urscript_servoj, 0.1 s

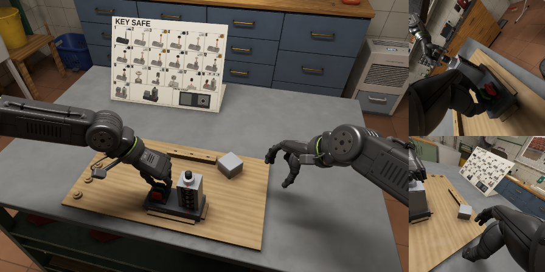R joints 111 63 -122 100 120 -38 -5, 528 -236 128, -17 29 -94, 86 51 0, 60, tips 12 3 104, 20 76 105, 5 76 105, -8 34 55, -18 33 50. L joints 96 40 -111 110 96 -35 -29, 465 38 72, 18 1 -98, 2 100 1, 13, tips 13 -21 105, 12 -56 106, 5 -38 53, -9 -35 47, -18 -35 43. Torso joints 723. Base. Camera 82 -174 638, 70 18 -69, 24 -97 -1
servoj([1.9291, 1.1035, -2.1379, 1.7396, 2.0901, -0.6598, -0.0842]) # right
rq_move(64) # right
set_thumb([0.012, 0.003, 0.104]) # right
set_index([0.020, 0.076, 0.105]) # right
set_middle([0.005, 0.076, 0.105]) # right
set_ring([-0.008, 0.034, 0.055]) # right
set_little([-0.018, 0.033, 0.050]) # right
servoj([1.6785, 0.6902, -1.9425, 1.9237, 1.6812, -0.6109, -0.5118]) # left
rq_move(213) # left
set_thumb([0.013, -0.021, 0.105]) # left
set_index([0.012, -0.056, 0.106]) # left
set_middle([0.005, -0.038, 0.053]) # left
set_ring([-0.009, -0.035, 0.047]) # left
set_little([-0.018, -0.035, 0.043]) # left
set_torso([0.723])
set_base([0.000, 0.000, 0.0000])

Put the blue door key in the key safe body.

servoj([1.8640, 0.8602, -2.1422, 1.6349, 2.0347, -0.5774, -0.1530]) # right
rq_move(54) # right
set_thumb([0.012, 0.001, 0.104]) # right
set_index([0.020, 0.078, 0.105]) # right
set_middle([0.005, 0.078, 0.105]) # right
set_little([-0.018, 0.033, 0.049]) # right
servoj([1.6973, 0.6995, -1.9277, 1.9322, 1.7045, -0.6324, -0.5169]) # left
rq_move(203) # left
set_thumb([0.013, -0.018, 0.105]) # left
set_index([0.012, -0.058, 0.106]) # left
set_base([0.000, 0.000, -0.0001])
